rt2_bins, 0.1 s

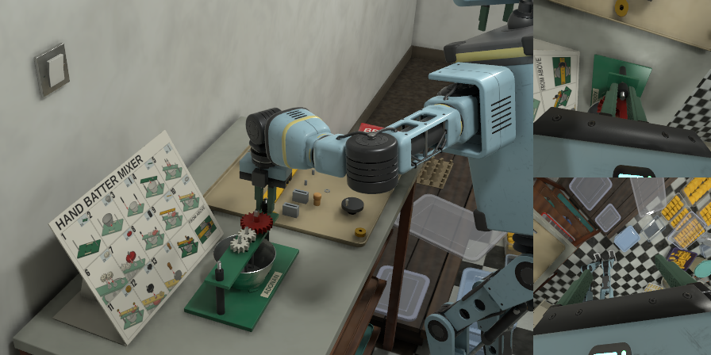R 383 -347 346, 0 0 -100, 0 -100 0, 110. L 311 588 134, -1 2 -100, -88 -47 0, 17. Base. Camera -730 1453 1067, 65 -54 -53, -64 -77 1

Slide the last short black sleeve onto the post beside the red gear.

0 128 128 128 128 128 128 0 128 128 126 128 128 128 233 128 128 128
